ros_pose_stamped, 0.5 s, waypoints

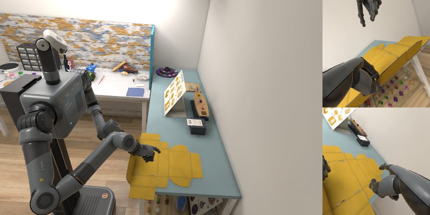R 511 -121 1042, 3 2 -100, 89 45 3, 7, tips 37 61 110, 32 131 107, 6 38 76, -12 34 70. L 411 36 910, 16 -3 -99, -98 13 -16, 0, tips 17 -42 122, 24 -57 123, 6 -56 123, -13 -53 120. Base. Camera 576 -792 1838, -1 83 -56, 100 5 7
right_pose: {position: {x: 0.5114, y: -0.1209, z: 1.0423}, orientation: {x: 0.526, y: 0.850, z: 0.017, w: 0.006}}
right_gripper: {position: 0.0075}
right_thumb: {thumb_x: 0.0366, thumb_y: 0.0605, thumb_z: 0.1099}
right_index: {index_x: 0.0319, index_y: 0.1312, index_z: 0.1074}
right_middle: {middle_x: 0.0056, middle_y: 0.0378, middle_z: 0.0761}
right_ring: {ring_x: -0.0125, ring_y: 0.0344, ring_z: 0.0702}
left_pose: {position: {x: 0.4108, y: 0.0360, z: 0.9102}, orientation: {x: -0.657, y: 0.750, z: -0.062, w: 0.051}}
left_gripper: {position: 0.0000}
left_thumb: {thumb_x: 0.0171, thumb_y: -0.0421, thumb_z: 0.1220}
left_index: {index_x: 0.0245, index_y: -0.0573, index_z: 0.1233}
left_middle: {middle_x: 0.0056, middle_y: -0.0556, middle_z: 0.1228}
left_ring: {ring_x: -0.0131, ring_y: -0.0529, ring_z: 0.1198}
base: {forward: 0.0000, left: 0.0000, turn_left: 0.000}

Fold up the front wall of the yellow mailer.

right_pose: {position: {x: 0.6251, y: -0.1173, z: 1.0611}, orientation: {x: 0.626, y: 0.780, z: -0.015, w: -0.019}}
right_gripper: {position: 0.0461}
right_thumb: {thumb_x: 0.0174, thumb_y: 0.0157, thumb_z: 0.1234}
right_index: {index_x: 0.0269, index_y: 0.0784, index_z: 0.1247}
right_middle: {middle_x: 0.0056, middle_y: 0.0779, middle_z: 0.1244}
right_ring: {ring_x: -0.0154, ring_y: 0.0791, ring_z: 0.1207}
left_pose: {position: {x: 0.4138, y: 0.0349, z: 0.9347}, orientation: {x: -0.651, y: 0.756, z: -0.059, w: 0.047}}
left_gripper: {position: 0.0075}
left_thumb: {thumb_x: 0.0172, thumb_y: -0.0356, thumb_z: 0.1220}
left_index: {index_x: 0.0251, index_y: -0.0628, index_z: 0.1234}
left_middle: {middle_x: 0.0056, middle_y: -0.0617, middle_z: 0.1229}
left_ring: {ring_x: -0.0137, ring_y: -0.0593, ring_z: 0.1199}
